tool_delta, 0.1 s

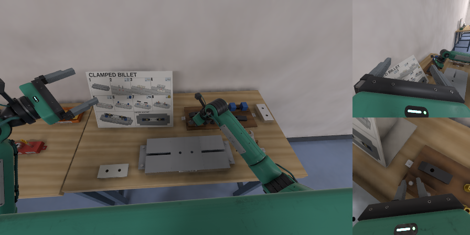R 92 647 483, -36 86 35, 70 0 72, 28. L -280 291 342, 69 7 72, 66 37 -66, 110. Base. Head -4 52. Camera 1545, 0 79 61, 100 0 0

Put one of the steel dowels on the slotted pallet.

R500500500500500500472 L500500500500500500500 B500500500 E501500
